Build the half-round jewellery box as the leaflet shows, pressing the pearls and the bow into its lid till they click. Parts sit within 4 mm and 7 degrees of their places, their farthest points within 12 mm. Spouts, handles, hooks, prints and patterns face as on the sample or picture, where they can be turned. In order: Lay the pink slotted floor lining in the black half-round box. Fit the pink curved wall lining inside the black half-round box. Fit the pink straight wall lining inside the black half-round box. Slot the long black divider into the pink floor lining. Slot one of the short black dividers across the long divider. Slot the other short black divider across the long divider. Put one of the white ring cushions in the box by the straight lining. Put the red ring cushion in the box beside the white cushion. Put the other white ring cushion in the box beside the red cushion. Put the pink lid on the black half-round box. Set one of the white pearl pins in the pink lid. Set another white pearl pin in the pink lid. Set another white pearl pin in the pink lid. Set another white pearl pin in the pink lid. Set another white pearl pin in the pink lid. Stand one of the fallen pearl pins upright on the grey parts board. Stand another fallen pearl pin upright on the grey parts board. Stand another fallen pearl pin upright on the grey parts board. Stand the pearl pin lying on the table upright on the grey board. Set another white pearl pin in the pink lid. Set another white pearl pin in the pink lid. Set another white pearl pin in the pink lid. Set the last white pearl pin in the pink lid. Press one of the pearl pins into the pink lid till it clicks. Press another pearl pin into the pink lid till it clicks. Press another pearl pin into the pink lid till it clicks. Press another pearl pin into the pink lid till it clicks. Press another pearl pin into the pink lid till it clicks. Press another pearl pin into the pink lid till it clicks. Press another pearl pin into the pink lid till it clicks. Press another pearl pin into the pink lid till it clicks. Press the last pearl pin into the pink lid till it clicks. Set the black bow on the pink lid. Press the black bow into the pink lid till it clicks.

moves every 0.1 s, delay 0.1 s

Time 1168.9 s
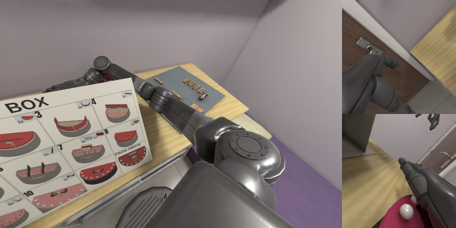C550 R407605335467589467437454437028t555604574i526641600m504653602r483642601l460623585e504579334 L332542258501600499535499406096t515513623i523396625m506394626r490460566l479461559e386535192 E453543

R502511500
R501502500
R501491499
R499482500498502503500
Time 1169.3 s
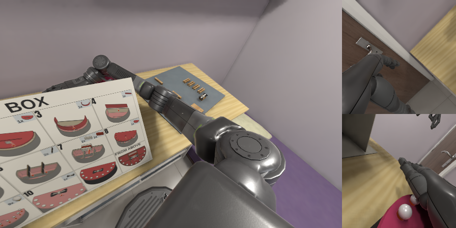C550 R408605335469590468436456437028t555604574i526641600m504653602r483642601l460623585e504579334 L332543258501600499535499406096t515513623i523396625m506394626r490460566l479461559e387535193 E453543

R492481503499507503500
R484486507499512502500
R479496509499515501500
R479503509500514501500
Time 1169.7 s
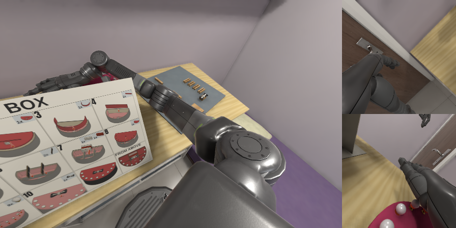C550 R402599337463588472429453447029t555604575i526641600m504653602r483642601l460623585e504578334 L332542257501600499535499406096t515513623i523396625m506394626r490460566l479461559e387535192 E453543

R486509506500509500500
R495512502500504500500e497501497
R501512500
R503511500
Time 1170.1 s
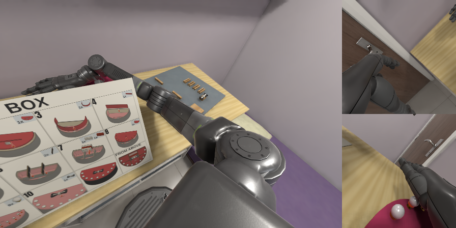C550 R398603339461588475425453453029t555604574i526641600m504653602r483642601l460623585e503579333 L332542257501600499535499406096t515513623i523396625m506394626r490460566l479461559e387535192 E453543

R502514500
R502517501
R502520501
R502518501
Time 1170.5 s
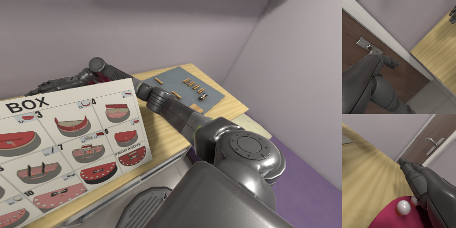C550 R397605340461589476425454453028t555604574i526641600m504653602r483642601l460623585e502579333 L332542258501600499535499406096t515513623i523396625m506394626r490460566l479461559e386535193 E453543

R502512500
R502505500
R502495499
R501485500499501503500
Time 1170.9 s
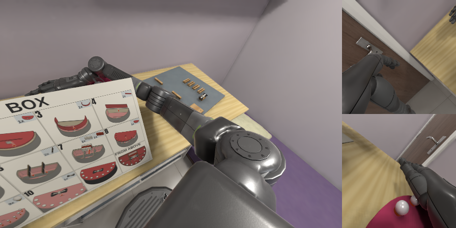C550 R397605340463590476424456453028t555604574i526641600m504653602r483642601l460623585e501578333 L332543258501600499535499406096t515513623i523396625m506394626r490460566l479461559e386535193 E453543

R497482504499505503500
R492483509500509503500
R488491513500513502500
R485496516500515501500
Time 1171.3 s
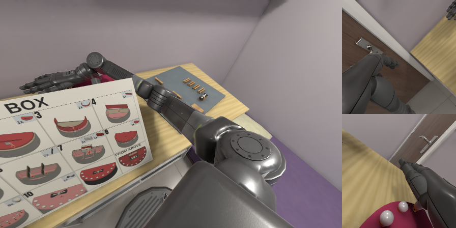C550 R395599342459589479421453460028t555604575i526641600m504653602r483642601l460623585e503578333 L332542257501600499535499406096t515513623i523396625m506394626r490460566l479461559e387535192 E453543

R487504514500513500500
R491509510500509500500
R496512505500505501500
R500510502
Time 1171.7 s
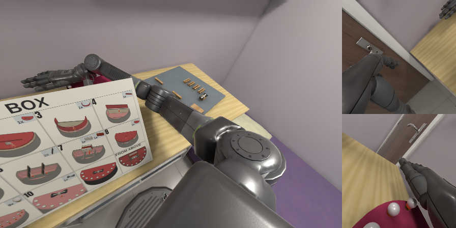C550 R390602347456589486416454474028t555604575i526641600m504653602r483642601l460623585e501577332 L332542257501600499535499406096t515513623i523396625m506394626r490460566l479461559e387535192 E453543

R502509500
R502511500
R502515500
R502517500
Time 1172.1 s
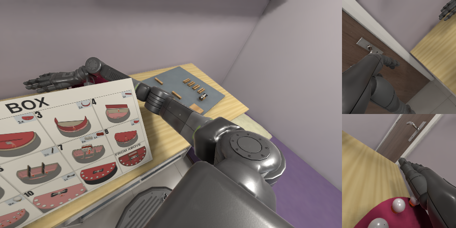C550 R389604348455588486416453474028t555604574i526641600m504653602r483642601l460623585e500579332 L332542258501600499535499406096t515513623i523396625m506394626r490460566l479461559e386535192 E453543

R502518500500500500500
R502518500
R502512500e502504500
R502503500
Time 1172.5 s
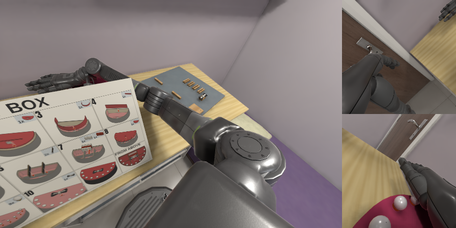C550 R388605349456589487415454474028t555604574i526641600m504653602r483642601l460623585e499579332 L332542258501600499535499406096t515513623i523396625m506394626r490460566l479461559e386535193 E453543

R502492500
R504482500
R511477503
R519479506
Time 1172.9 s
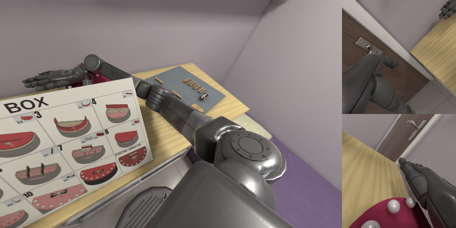C550 R390601348456589487415454474028t555604574i526641600m504653602r483642601l460623585e501577332 L332542258501600499535499406096t515513623i523396625m506394626r490460566l479461559e387535192 E453543

R524484510
R525487511
R525488512
R525488512
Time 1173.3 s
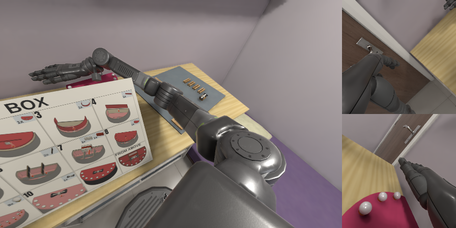C550 R399595352455588487415453474028t555604575i526641600m504653602r483642601l460623585e509576337 L332542257501600499535499406096t515513623i523396625m506394626r490460566l479461559e387535192 E453543

R525488511500501500500
R525488511
R525488511e519495508
R525488511
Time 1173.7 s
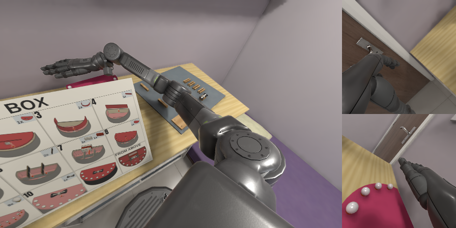C550 R408590357455588487415453475028t555604575i526641600m504653602r483642601l460623585e517576341 L332542257501600499535499406096t515513623i523396625m506394626r490460566l479461559e387535192 E453543

R525488511
R525489512
R525489512
R525489511
